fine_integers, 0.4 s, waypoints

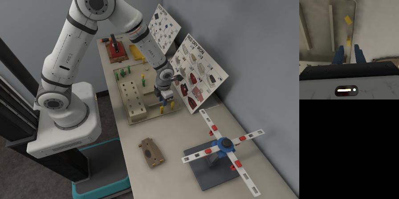R 514 -27 118, -1 0 -100, 17 -99 0, 28. Base. Camera 305 -519 811, 16 60 -78, 95 -31 -4
51369,-2715,11795,-31288,-2697,89,2785,0,0,0

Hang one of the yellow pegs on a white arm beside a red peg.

51232,-2588,7310,-31287,-2404,80,2785,-8,1,-1
